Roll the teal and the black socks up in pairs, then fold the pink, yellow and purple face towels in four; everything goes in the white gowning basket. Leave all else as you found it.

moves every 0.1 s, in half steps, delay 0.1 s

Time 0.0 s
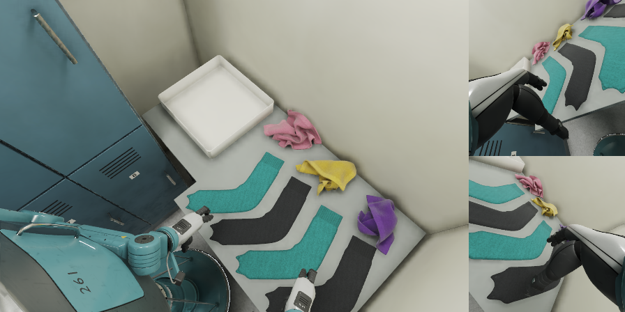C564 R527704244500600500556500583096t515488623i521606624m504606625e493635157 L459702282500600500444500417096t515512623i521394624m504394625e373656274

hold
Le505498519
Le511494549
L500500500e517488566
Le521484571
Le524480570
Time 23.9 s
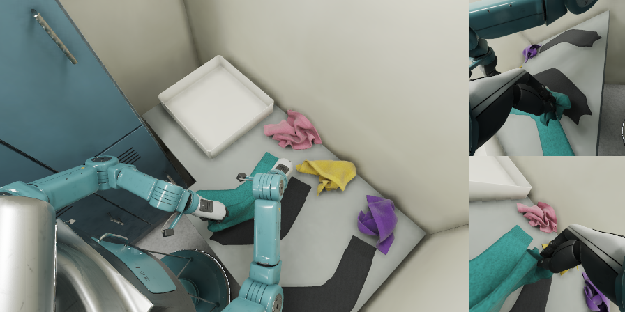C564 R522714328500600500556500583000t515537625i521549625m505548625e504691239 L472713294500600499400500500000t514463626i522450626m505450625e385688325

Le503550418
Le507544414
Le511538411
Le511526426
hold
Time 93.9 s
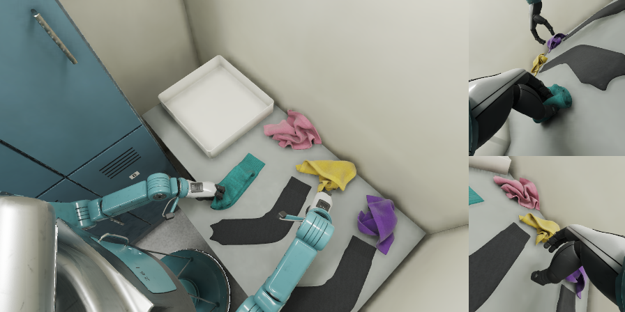C564 R548714301500600500556500583059t515509624i521584625m504584625e500698227 L468734318529595506406530484011t515468625i522443626m504442626e362705294

Lt500493500i499506500m500507500
Lt500492499i500507499m500502499
Lt500497499i500509498
Lt501486496i499510497m501508497
Lt502475491i498517493m501512495
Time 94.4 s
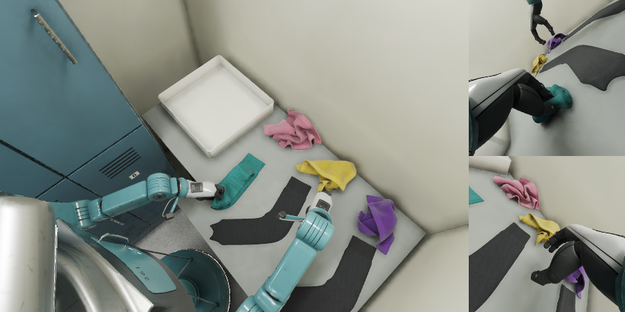C564 R548714301500600500556500583059t515509624i521584625m504584625e500698227 L468734318530595506406530484007t515467626i522446627m504443626e362705294

L498504499t504466485i497522489m501514493
hold
Li496521490
L500504500
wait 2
L500504500
hold
L502504501
hold
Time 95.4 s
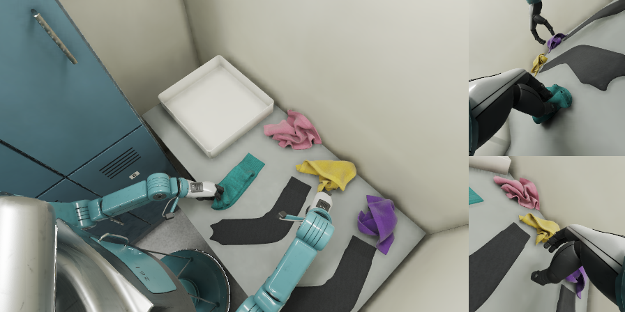C564 R548714301500600500556500583059t515509624i521584625m504584625e500698227 L468733318529595506406530484003t516465625i522447626m504447626e362705294

hold
hold
hold
L500502500
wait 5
L497502497499500502500
L492502492498500504500
L485502485499500506500
L480500480499500506500
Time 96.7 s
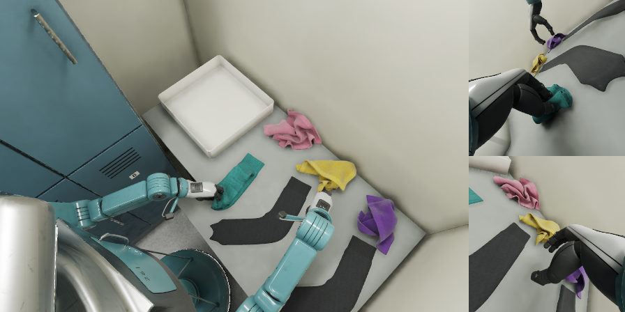C564 R548714301500600500556500583059t515509624i521584625m504584625e500698227 L467733317528596505406529484003t516465625i522447626m504447626e362705294

L477498477499500508500
L476498476498500510500
L479498478496500509500
L483496484498500510500
L490494489498500510500
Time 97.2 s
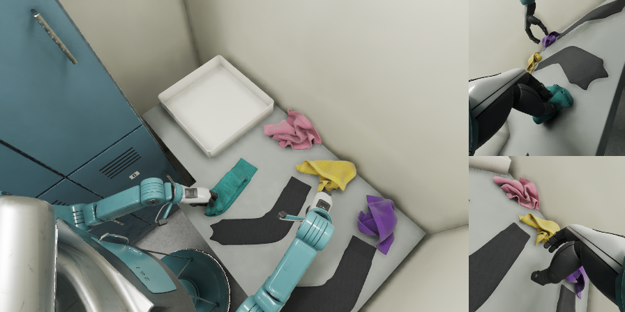C564 R548714301500600500556500583059t515509624i521584625m504584625e500698227 L461733312522598504404522483002t516465625i522447626m504447625e359706291

L496494494498498510500
L503492499496494514500
L505490502495490517500e534500517
L507488503494490519500e536494533
L507486505494490519500e537492540
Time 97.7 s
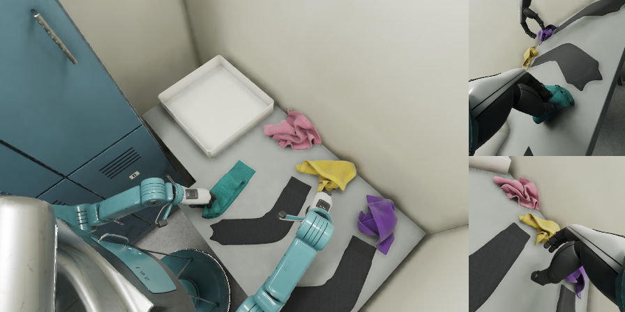C564 R548714301500600500556500583059t515509624i521584625m504584625e500698227 L460731310510599501403510479002t515465625i522447626m504447625e364706292

L508486506494488519500e539488541
L511488505494488519500e540486544
L513488506495488517500e542484544
L510490507495488517500e541482542
L510490507494488519500e541478540
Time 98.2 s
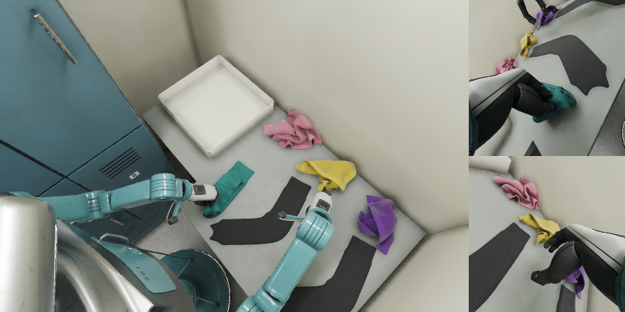C564 R548714301500600500556500583059t515509624i521584625m504584625e500698227 L462727311493600496405492469002t515465625i522448626m504447625e374703303

L510492507494490519500e542476538
L512494507493490516500e539476535
L511496509491488516500e536474533
L511498509490488518500e536472531
L513498510490488518500e535472529
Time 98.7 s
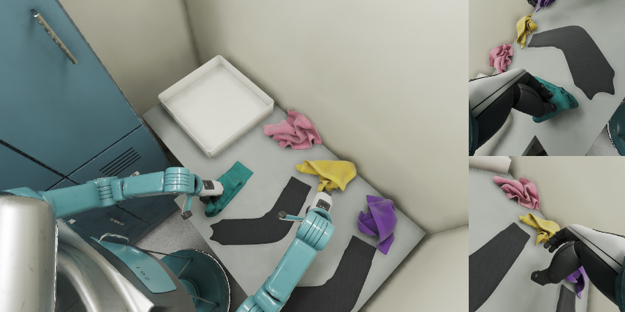C564 R548714301500600500556500583059t515509624i521584625m504584625e500698227 L464725313478597489412475460002t515465625i522448626m504447625e385697313

L515498511491488516500e535472529
L513500510491488516500e534470528
L513500510491488516500e533468525
L515498511489488515500e534466522
L515500511489488515500e535466520
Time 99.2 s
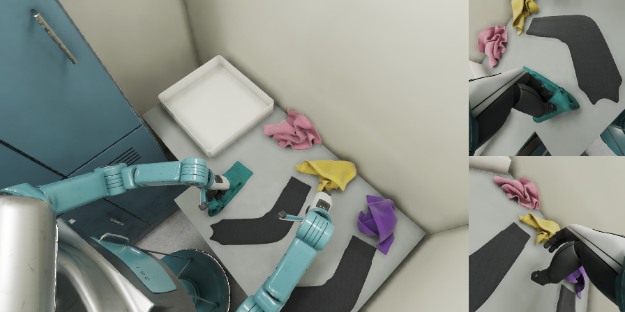C564 R548714301500600500556500583059t515509624i521584625m504584625e500698227 L467725315465591477422458454002t515465625i522448626m504447625e394689320

L514502513491488516500e533466519
L514500513491488516500e535464515
L515500511491488516500e536464513
L513502510489488515500e533466510
L513504510487488514500e534472502
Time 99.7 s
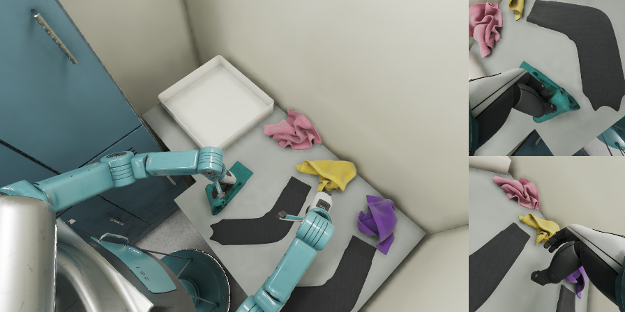C564 R548714301500600500556500583059t515509624i521584625m504584625e500698227 L470725318455582465435443450002t514465625i522448626m504447625e404679324

L512508512487490514500
L512510512487490514500
L513514510487490514500e538468493
L515514511487490514500e543458493
L512514512488490512500e543462486
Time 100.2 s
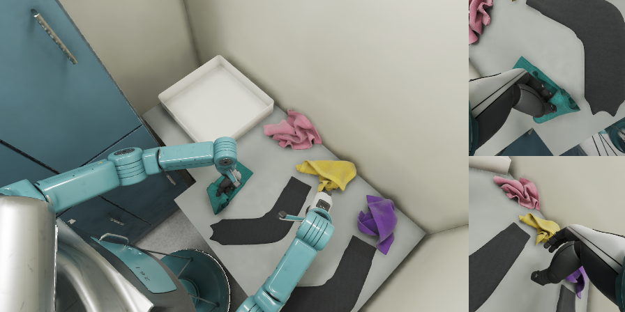C564 R548714301500600500556500583059t515509624i521584625m504584625e500698227 L474727320449570451448429452002t514465625i522449626m504448625e413672323

L509514510490490509500e541470481
L506512507492492508500e536474479
L505506504496494505500e528478482
hold
L501500503
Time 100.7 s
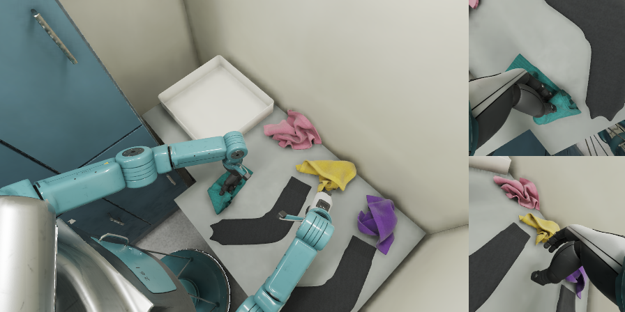C564 R548714301500600500556500583059t515509624i521584625m504584625e500698227 L476729322447561441458421455002t514465625i522449626m504448625e424663318

hold
hold
hold
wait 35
L500502500503500499500
L502502501505500498500
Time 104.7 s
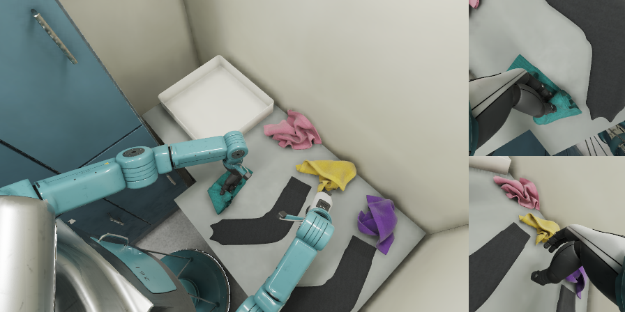C564 R548714301500600500556500583059t515509624i521584625m504584625e500698227 L476729322447562441458421455002t514465625i522449626m504448625e424663318

L501502503506500496500e486506516
L501502503504500495500e486502516
Le493500510
hold
hold
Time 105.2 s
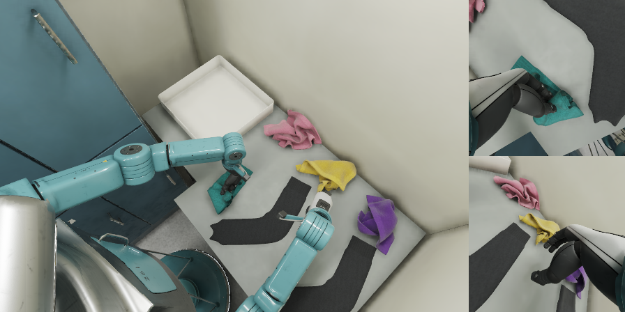C564 R548714301500600500556500583059t515509624i521584625m504584625e500698227 L476730323449565444456424452002t514465625i522449626m504448625e421664321

hold
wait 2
L502500501502500501500t504469487i497518492m500509496
L502498501503500499500t503482493i498506496m500501498
L502498501t502501498i499490499m500489500
L501498503501500498500t502511500i500483500m501485500e499492508
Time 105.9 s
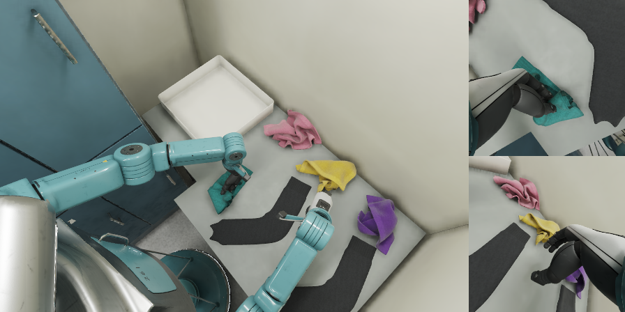C564 R548714301500600500556500583059t515509624i521584625m504584625e500698227 L477730323449566444456425451003t513465625i521448626m504447625e421664321

L501496503503500499500t502513500i500483500m500485500e500488511
L501496503503500499500i500489500m500491500e498490510
L502496501t500503500i500497500m500497500e499494506
L502496501501500498500e499494506
L503496503m500501500e498494505
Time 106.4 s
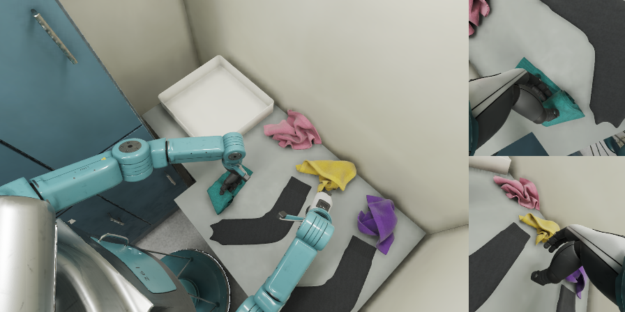C564 R548714301500600500556500583059t515509624i521584625m504584625e500698227 L477729323450567446455426450032t516477624i521429625m504430625e421662323

L503498503503500499500e497494503
Le498496504
L500498500
hold
L500500500
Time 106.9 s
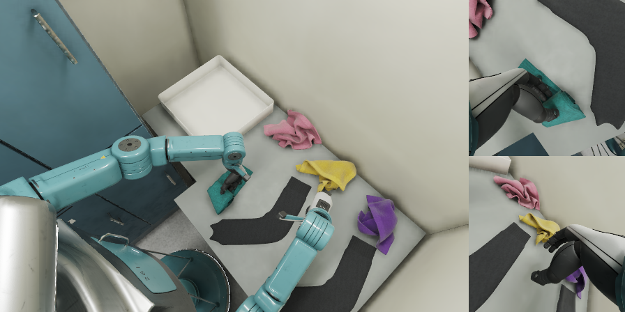C564 R548714301500600500556500583059t515509624i521584625m504584625e500698227 L478729324450568447455427449031t515476625i521430626m504431625e420661324

hold
hold
L503500503502500496500
L506498507504500495500
L509496510508500492500
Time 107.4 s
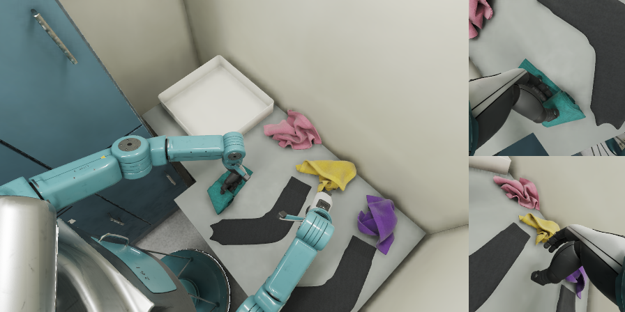C564 R548714301500600500556500583059t515509624i521584625m504584625e500698227 L478729324451569447454428449031t515476625i521430626m504431625e420661325

L511496514511500490500
L513492515513500486500
L515486515515500485500
L511480514518500484500
L507476510516500483500
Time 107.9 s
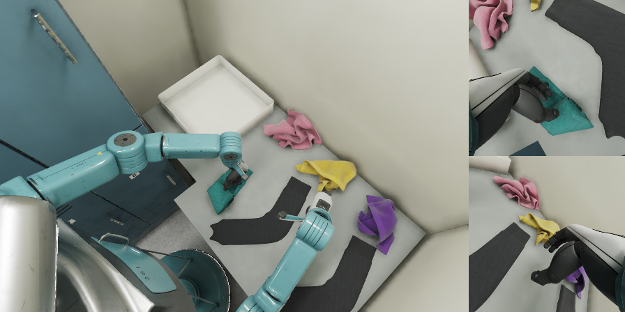C564 R548714301500600500556500583059t515509624i521584625m504584625e500698227 L481727328459579454447438442031t515476625i521430626m504431625e416660328

L503472503513500486500
L500472500511500490500
L497474497510500493500
L494478493507500494500
L494482493504500495500
